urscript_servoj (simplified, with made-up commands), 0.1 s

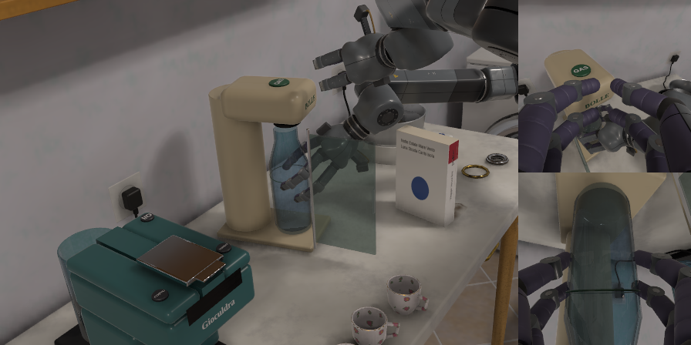R joints 51 28 -59 91 -144 53 116, 748 81 144, 66 38 -65, -50 87 0, 74, tips 22 -49 176, 22 44 175, -22 45 176, -22 -53 176. L joints -22 123 36 130 -123 30 -18, 630 89 424, 83 -39 -40, -42 -91 0, 12, tips 22 16 176, 22 -15 176, -22 -16 176, -22 16 176. Torso joints 862. Camera 75 1098 794, 54 -71 -45, -82 -56 -10
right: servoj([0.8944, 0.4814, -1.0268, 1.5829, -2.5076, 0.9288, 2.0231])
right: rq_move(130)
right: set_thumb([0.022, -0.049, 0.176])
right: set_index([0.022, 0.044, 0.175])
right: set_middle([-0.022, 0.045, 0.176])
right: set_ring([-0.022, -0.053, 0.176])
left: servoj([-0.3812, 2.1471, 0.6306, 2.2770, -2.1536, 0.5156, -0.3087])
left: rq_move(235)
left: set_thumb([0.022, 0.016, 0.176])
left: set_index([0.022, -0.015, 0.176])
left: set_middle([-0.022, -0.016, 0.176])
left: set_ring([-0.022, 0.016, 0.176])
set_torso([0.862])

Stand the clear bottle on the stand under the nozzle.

right: servoj([0.8882, 0.4803, -1.0284, 1.5774, -2.5153, 0.9182, 2.0238])
right: rq_move(155)
right: set_thumb([0.022, -0.034, 0.174])
right: set_index([0.022, 0.023, 0.171])
right: set_middle([-0.022, 0.022, 0.172])
right: set_ring([-0.022, -0.029, 0.173])
left: servoj([-0.3809, 2.1464, 0.6295, 2.2765, -2.1533, 0.5142, -0.3097])
left: set_thumb([0.022, 0.015, 0.175])
left: set_middle([-0.022, -0.015, 0.176])
